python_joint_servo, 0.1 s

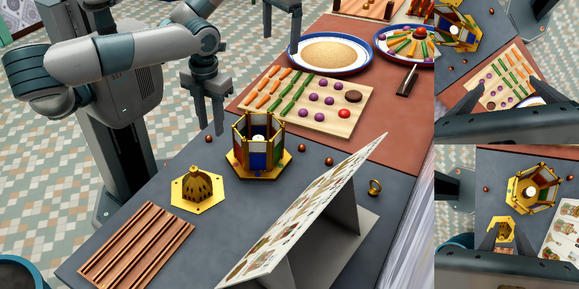R joints 131 21 -108 100 -53 83 -24, 530 -49 175, 0 0 -100, 100 8 0, 42. L joints 151 51 -124 105 -52 98 -64, 482 340 242, 0 0 -100, -94 34 0, 128. Torso joints 487. Base. Camera 1076 -572 794, -53 52 -67, 75 66 -8
right.servo_j([2.280, 0.358, -1.881, 1.737, -0.927, 1.449, -0.419])
right.gripper.move(0.042)
left.servo_j([2.635, 0.890, -2.172, 1.839, -0.915, 1.703, -1.125])
left.gripper.move(0.128)
torso.move(0.487)
base.move(0.000, 0.000, 0.000)

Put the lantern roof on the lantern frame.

right.servo_j([2.263, 0.488, -1.924, 1.851, -0.991, 1.423, -0.452])
